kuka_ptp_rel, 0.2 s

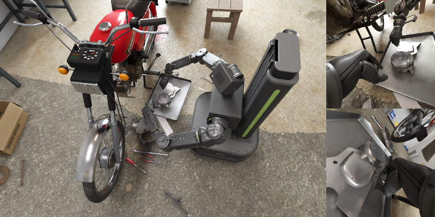R joints 48 53 -76 64 -51 46 77, 522 -307 50, 19 7 -98, 20 97 11, 0, tips 15 31 90, 16 44 91, 6 38 54, -8 35 49, -18 35 44. L joints 64 19 -84 73 91 -40 -7, 531 -67 152, -24 -24 -94, -57 82 -7, 9, tips 13 -24 105, 13 -55 105, 6 -37 62, -8 -34 56, -18 -32 50. Torso joints 37. Base. Camera 175 650 1551, 18 -44 -88, -97 -24 -7

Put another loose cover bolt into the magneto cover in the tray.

R: PTP_REL {A1 -4.49, A2 3.43, A3 3.38, A4 7.34, A5 2.53, A6 -3.40, A7 -8.07}
L: GRIP(9.2)
